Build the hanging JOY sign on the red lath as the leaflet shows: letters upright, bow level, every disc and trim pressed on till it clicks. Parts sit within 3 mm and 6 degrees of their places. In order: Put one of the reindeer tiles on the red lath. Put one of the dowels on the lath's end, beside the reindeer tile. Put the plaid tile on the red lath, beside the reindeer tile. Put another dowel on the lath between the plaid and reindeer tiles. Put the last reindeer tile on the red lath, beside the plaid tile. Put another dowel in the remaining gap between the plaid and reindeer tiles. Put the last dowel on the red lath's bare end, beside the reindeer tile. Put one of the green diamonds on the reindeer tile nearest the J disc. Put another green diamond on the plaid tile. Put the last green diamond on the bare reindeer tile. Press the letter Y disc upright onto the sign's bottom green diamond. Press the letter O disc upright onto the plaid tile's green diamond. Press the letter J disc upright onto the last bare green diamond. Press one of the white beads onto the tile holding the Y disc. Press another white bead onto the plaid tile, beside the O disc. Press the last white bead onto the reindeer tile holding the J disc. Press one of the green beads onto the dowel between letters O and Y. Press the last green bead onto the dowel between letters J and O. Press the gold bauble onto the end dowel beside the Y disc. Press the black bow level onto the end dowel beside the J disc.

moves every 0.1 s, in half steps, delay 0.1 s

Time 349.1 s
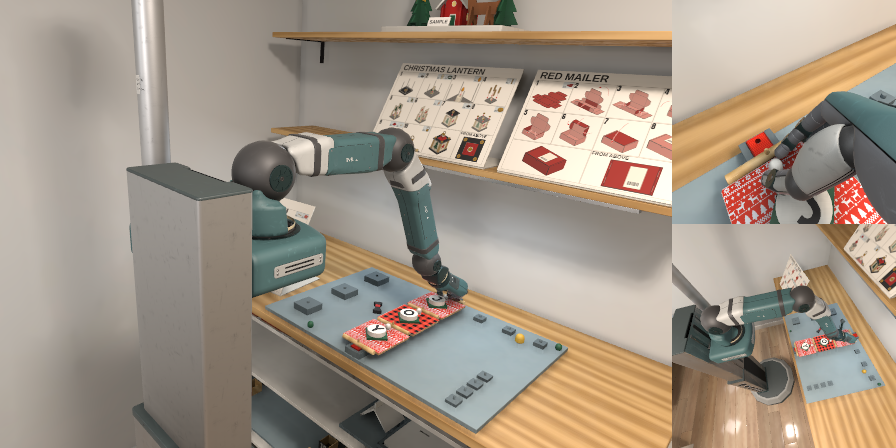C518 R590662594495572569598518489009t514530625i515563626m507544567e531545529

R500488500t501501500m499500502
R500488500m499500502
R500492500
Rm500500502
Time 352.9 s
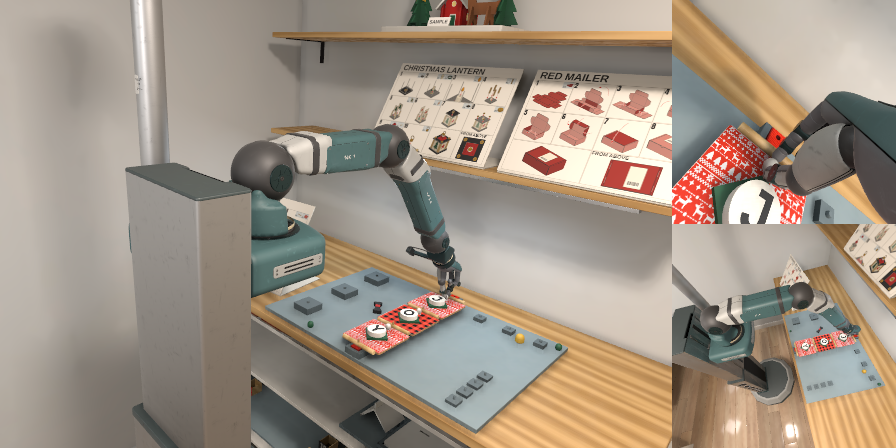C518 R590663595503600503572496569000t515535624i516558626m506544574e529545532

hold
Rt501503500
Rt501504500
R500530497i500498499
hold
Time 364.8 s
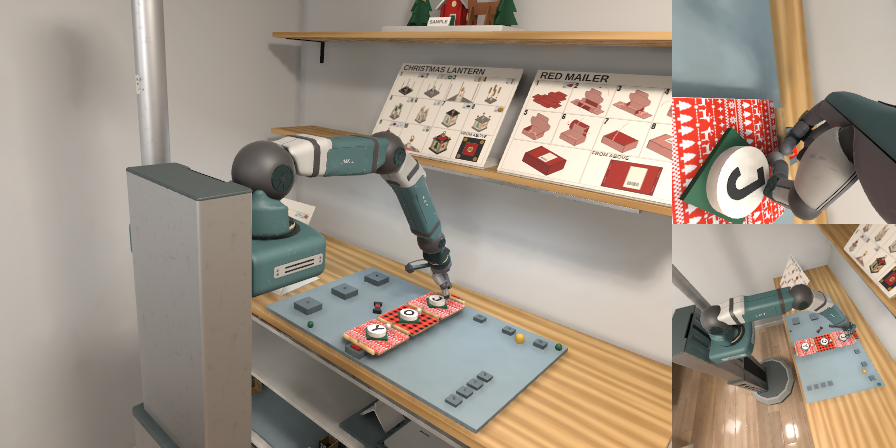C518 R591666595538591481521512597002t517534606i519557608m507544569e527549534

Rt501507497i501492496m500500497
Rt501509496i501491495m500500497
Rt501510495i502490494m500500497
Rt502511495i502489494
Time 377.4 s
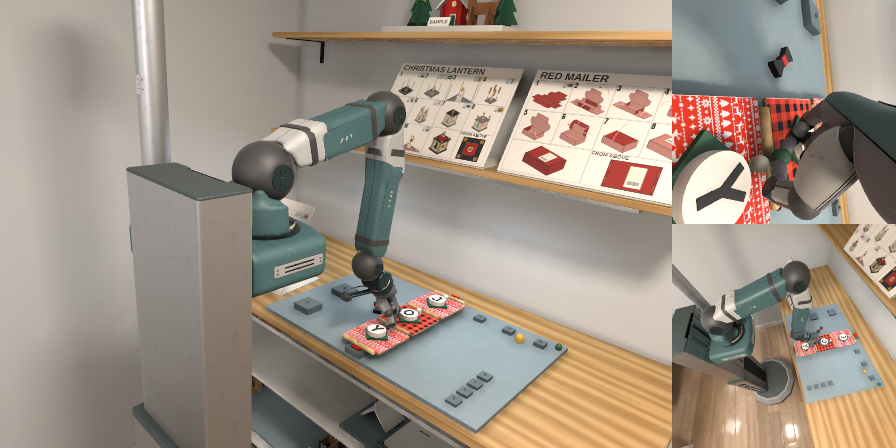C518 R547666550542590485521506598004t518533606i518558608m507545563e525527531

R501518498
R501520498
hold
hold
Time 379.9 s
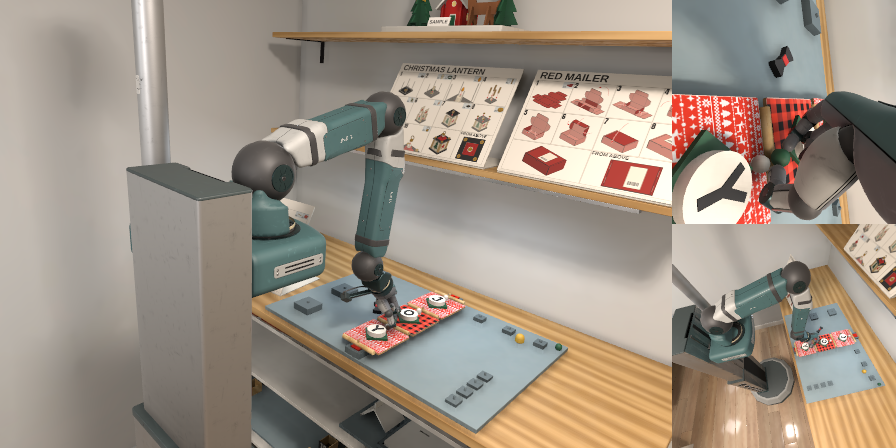C518 R547666550542590485521506598010t517529607i517565609m507544568e525527531

R500462500m499500506
R498470499
hold
Rm500500501
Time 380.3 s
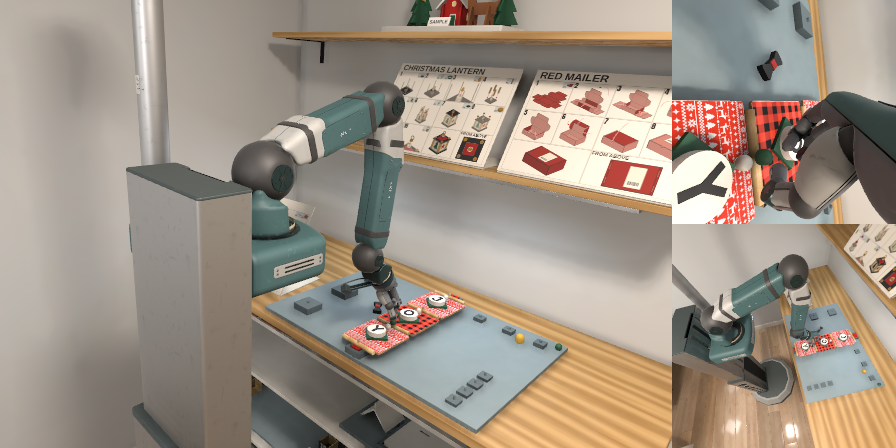C518 R546660549542590485521506598009t517530607i518565608m506544573e524521530

hold
hold
Rm500500501
R503474500t500495500i499504499
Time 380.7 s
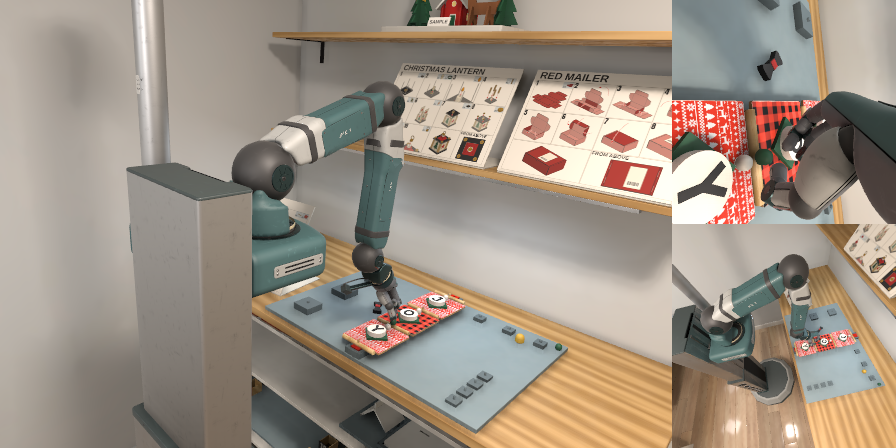C518 R547660549542590485521506598009t517530607i518565608m506544574e524522530

R507430500500502500500
R513396499
R518386495500504500500t500499500
R529388496500506500500
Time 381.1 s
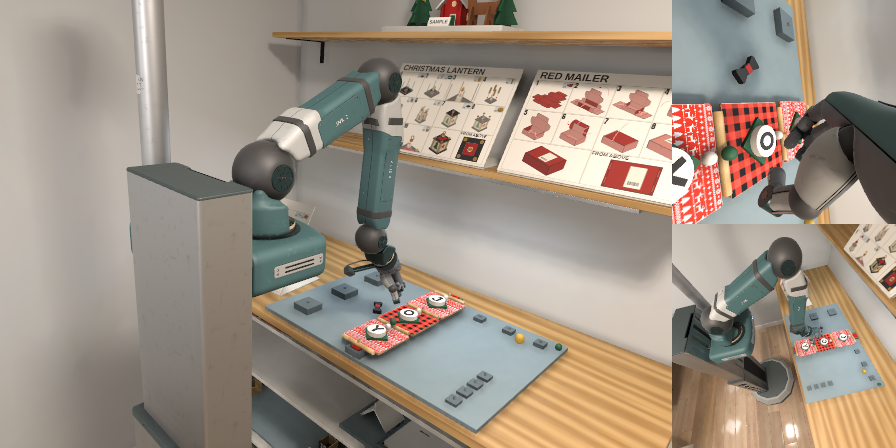C518 R549642549542590485523506597015t517526607i517568608m506544574e518504523

R544392497500508500500
R558400494499510502500
R570410490499514502500
R585422491500514500500
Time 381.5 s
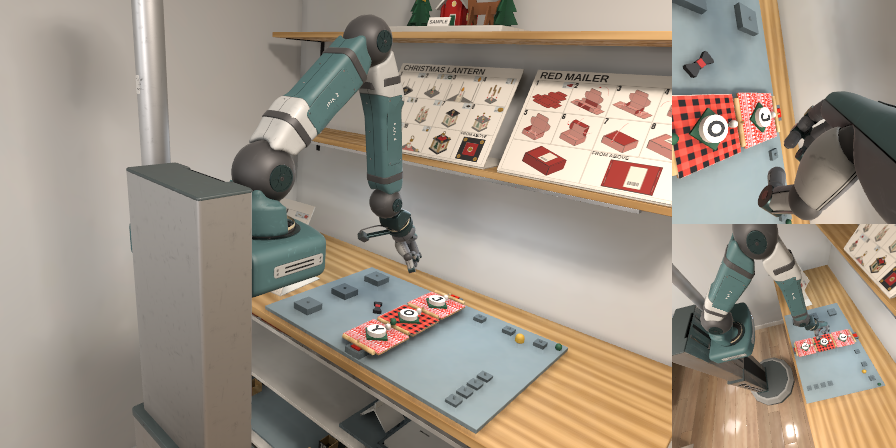C518 R559621548540590482530506595015t517526607i517569608m506544574e511488510

R597436490500516500500
R606458488500516500500
R611482487500516500500
R588498489500512500500
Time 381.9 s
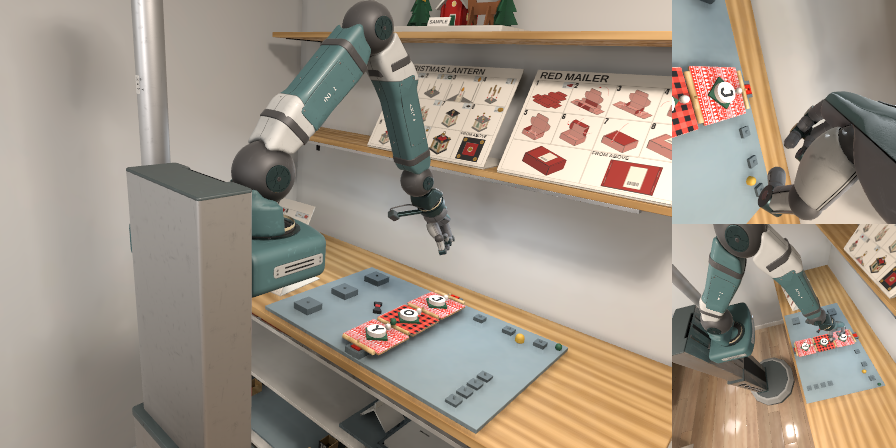C518 R580612546537590477540506591015t517526607i517569608m506544574e514486505

R547500492
R512500496
hold
hold
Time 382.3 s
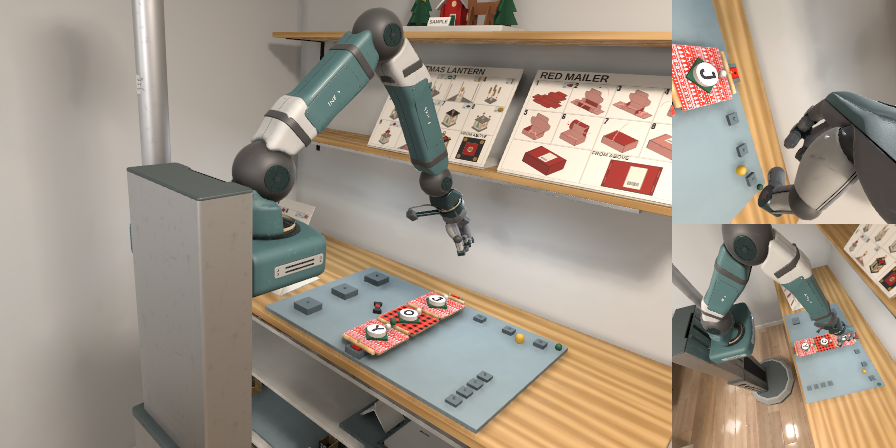C518 R586612546537590476543506590015t517526607i517569608m506544574e517488504

R501504498
R501512498e500510500
R500522500e498524499
R500534500e498538499
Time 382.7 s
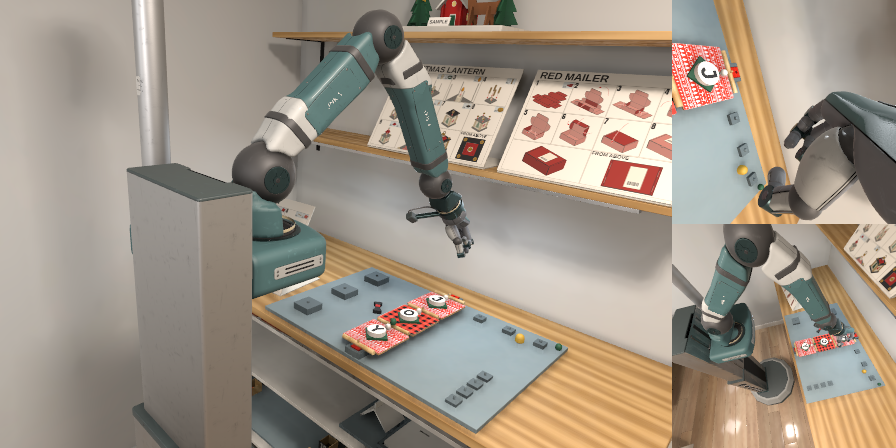C518 R586615545537590476543506590015t517526607i517569608m506544574e517491504

R500546500e502544501
R500556500e507550505
R500552500e505548503
R500544500e500544500
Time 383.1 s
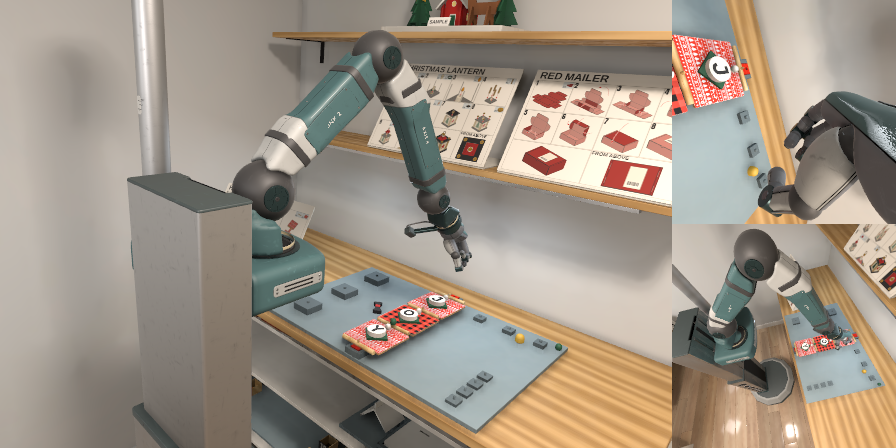C518 R586625546537590476543506590015t517526607i517569608m506544574e518500505

R500540500e498542499
R500542500e500544500
R500544500e500544500
R500544500e500544500
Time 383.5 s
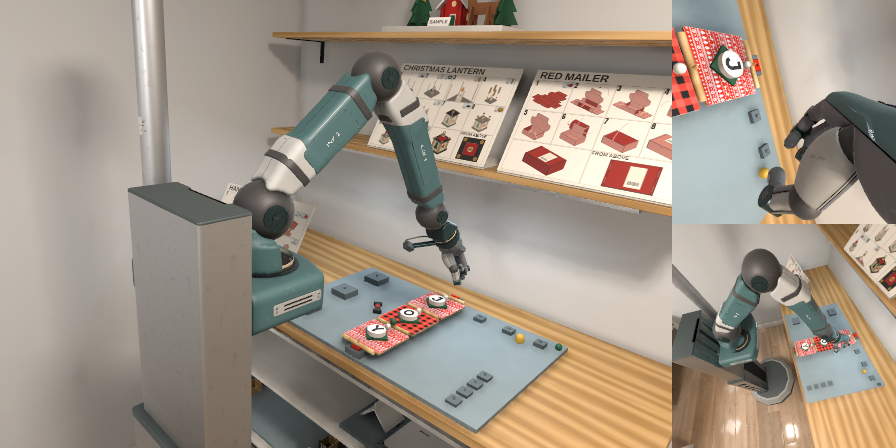C518 R586634546537590476543506590015t517526607i517569608m506544574e518509505

R500544500e500544500
R500542500e500542500
R500540500e500542500
R500542500e500542500
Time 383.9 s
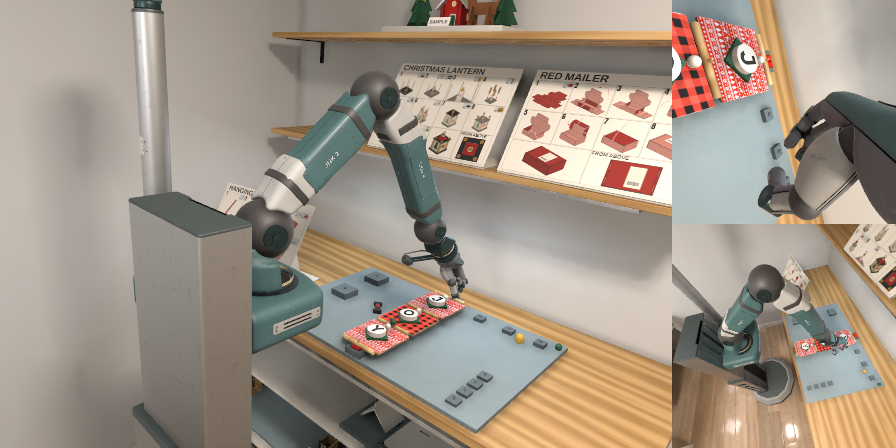C518 R586643546537590476543506590015t517526607i517569608m506544574e518518505

R498542499e498542499
R500542500e498542499
R500540500e498542499
R500534500e495538497
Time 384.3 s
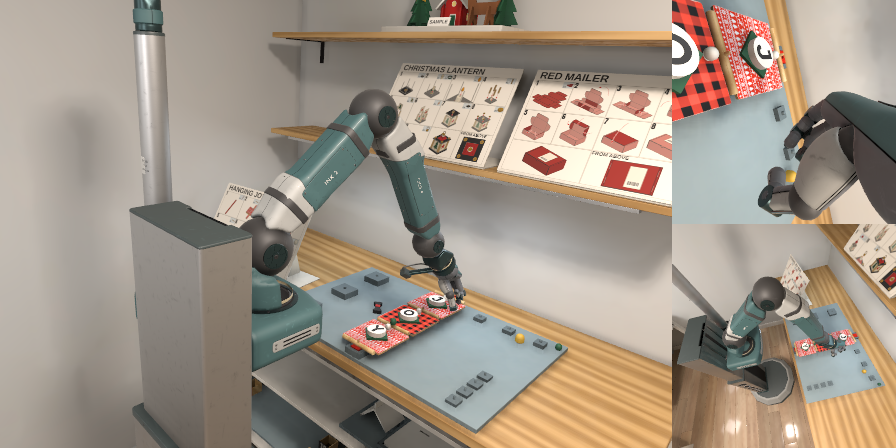C518 R586652546537590476543506590015t517526607i517569608m506544574e517527505

R501522498e493528495
R501510498
hold
hold
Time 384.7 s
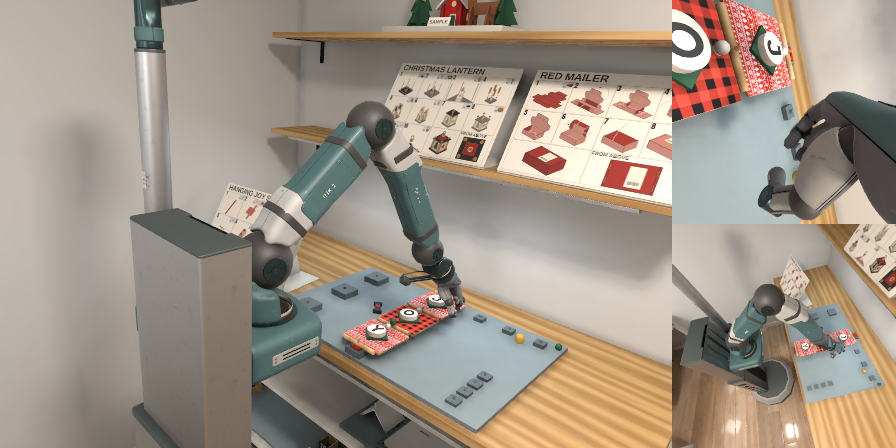C518 R586655545537590476543506590015t517526607i517569608m506544574e516531504

R547494496500506500500
R596486492500512500500
R621490487500514500500
R624496487500512500500
